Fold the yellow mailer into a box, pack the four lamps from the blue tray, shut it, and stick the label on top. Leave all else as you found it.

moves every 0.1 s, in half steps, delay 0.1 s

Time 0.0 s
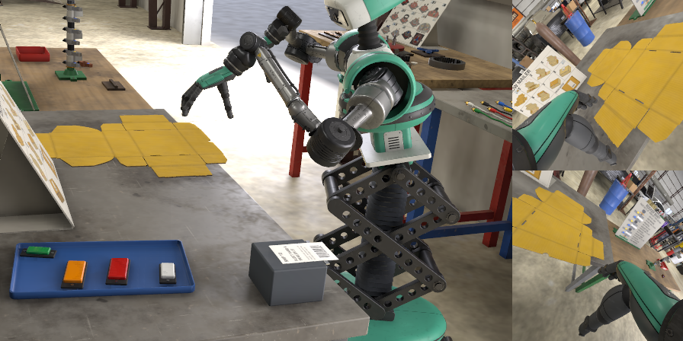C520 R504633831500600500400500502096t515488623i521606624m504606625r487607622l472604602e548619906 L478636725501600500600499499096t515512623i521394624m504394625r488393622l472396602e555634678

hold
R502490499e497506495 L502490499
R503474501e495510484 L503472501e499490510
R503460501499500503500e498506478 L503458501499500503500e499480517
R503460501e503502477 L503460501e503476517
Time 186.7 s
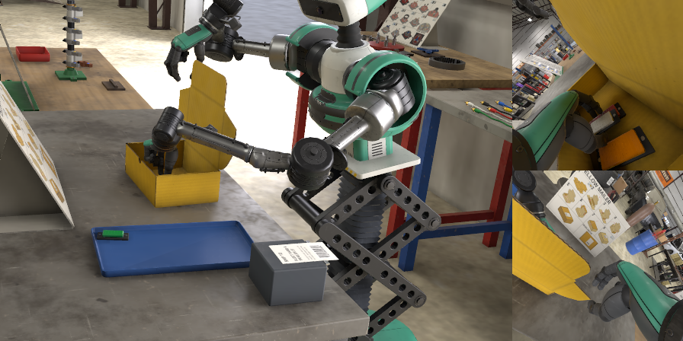C520 R460614734495599513409501458028t515526624i523568625m506569625r490540566l479540559e480605814 L456668684497599516522516404038t515480624i524427626m506427625r490460566l479461558e540636640

L500442500t500502500i500497500m500497500l500500501
L500418496t500508500i500492500m500491500e488464488
L498410485500498500500t500512500i500488500m500488500e486456488
L489432451497494499500m500490500
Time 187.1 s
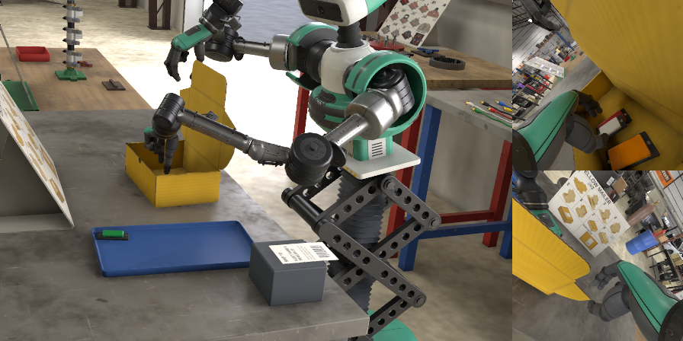C520 R460614734495599513409501458028t515526624i523568625m506569625r490540566l479540559e480605814 L456655684497599516522516404047t514484624i524422626m506421625r490460566l479461560e538630638

L482462420496486498500m500495500
L482482415496476498500
L485490425495470499500
L488496433495464499500
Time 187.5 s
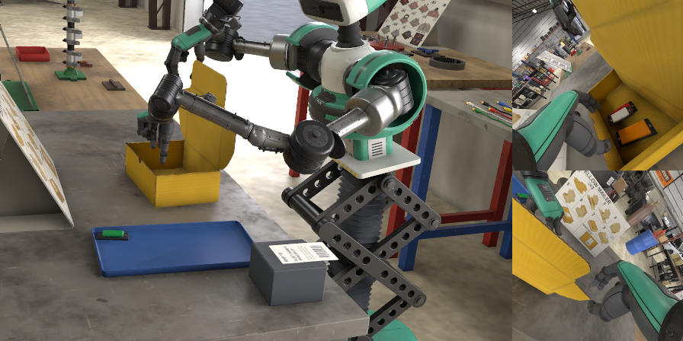C520 R460614734495599513409501458028t515526624i523568625m506569625r490540566l479540559e480605814 L452647668497599513535513407062t514492624i524415626m506414625r490460566l479461560e539625635

L488496437496462498500
L488498437496462498500
L488498437496462498500
L486498438496462498500
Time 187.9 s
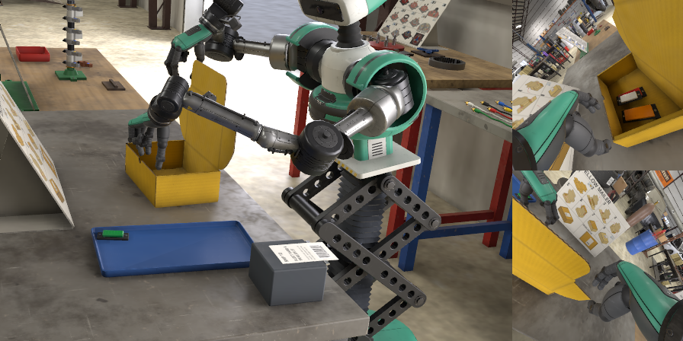C520 R460614734495599513409501458028t515526624i523568625m506569625r490540566l479540559e480605814 L449647654496600509560510420062t514492624i524415626m506414625r490460566l479461560e543624630

L486500438497462499500
L488500437497462499500
L489500439496462498500e512486486
L486500438496462498500
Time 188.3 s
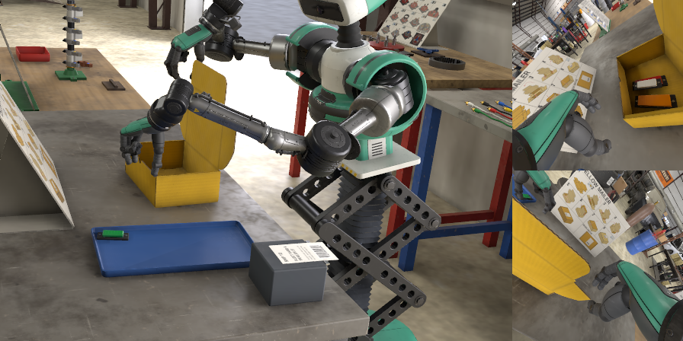C520 R460614734495599513409501458028t515526624i523568625m506569625r490540566l479540559e480605814 L446647640495600506580507440062t514492624i524415626m506414625r490460566l479461560e546622628

L486500438496462498500
L487504440498462497500
L486508438498462497500
L488510437498462497500
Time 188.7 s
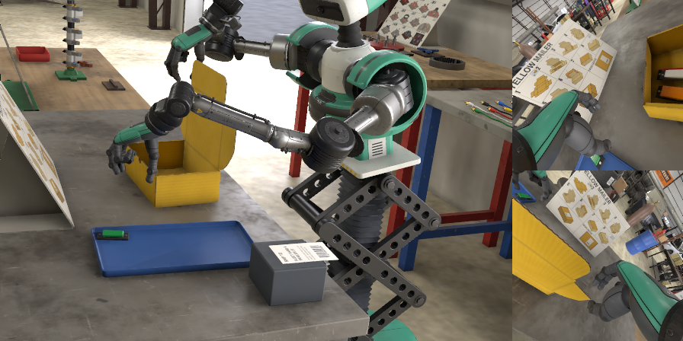C520 R460614734495599513409501458028t515526624i523568625m506569625r490540566l479540559e480605814 L444648627497600503594504465062t515492624i524415626m506414625r490460566l479461560e547620627

L486510438498462497500
L486512438498462497500
L486514438498464497500
L486514438498462497500
